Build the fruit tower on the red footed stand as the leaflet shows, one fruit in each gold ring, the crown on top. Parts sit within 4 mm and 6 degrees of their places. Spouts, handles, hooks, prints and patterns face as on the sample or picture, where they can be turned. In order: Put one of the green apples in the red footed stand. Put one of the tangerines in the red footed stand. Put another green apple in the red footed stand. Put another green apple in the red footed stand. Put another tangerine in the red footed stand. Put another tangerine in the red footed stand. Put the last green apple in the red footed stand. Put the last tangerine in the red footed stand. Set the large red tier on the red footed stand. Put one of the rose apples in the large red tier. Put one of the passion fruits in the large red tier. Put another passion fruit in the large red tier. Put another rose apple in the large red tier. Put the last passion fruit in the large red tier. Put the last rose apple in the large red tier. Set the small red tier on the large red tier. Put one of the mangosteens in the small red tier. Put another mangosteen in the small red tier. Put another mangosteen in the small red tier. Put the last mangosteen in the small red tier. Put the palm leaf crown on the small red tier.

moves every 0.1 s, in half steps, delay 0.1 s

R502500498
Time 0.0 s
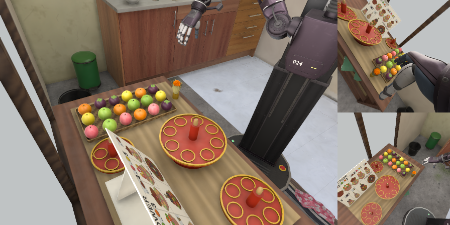C542 R530593473500600500438500422081t513490603i518589604m503590605r489590602l476588586e594524527

B503497498
B511490492
B522481484
B533472477
B540465472
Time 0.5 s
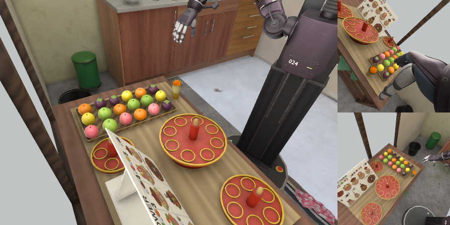C542 R523593476500600500435500424081t513490603i518589604m503590605r489590602l476588586e589525527

B545461468
B545460467
B544461468
B539465471
B532472477
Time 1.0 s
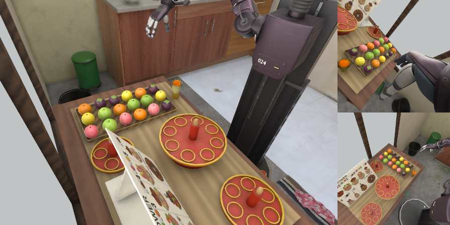C542 R494594487500600500427500432081t513490603i518589604m503590605r489590602l476588586e567524531

B522481484
B511491492
hold
hold
hold
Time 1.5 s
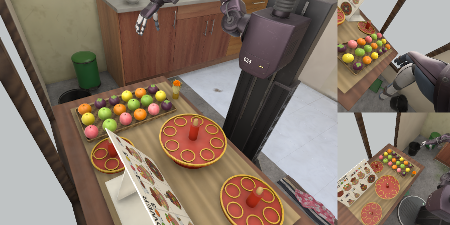C542 R485593492500600500424500435081t513490603i518589604m503590605r489590602l476588586e557524533

hold
hold
hold
hold
hold
